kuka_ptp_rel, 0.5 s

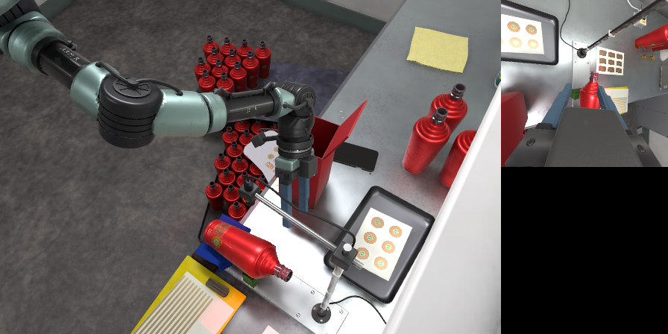R joints 56 88 -116 80 66 -84 78, 489 -283 214, -9 -53 -84, -72 -55 42, 50. Torso joints 848. Camera 363 -637 973, 6 54 -84, 98 -19 -5

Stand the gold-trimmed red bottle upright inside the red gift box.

PTP_REL {A1 -7.76, A2 -9.75, A3 -3.61, A4 -27.54, A5 2.27, A6 1.16, A7 -12.20}
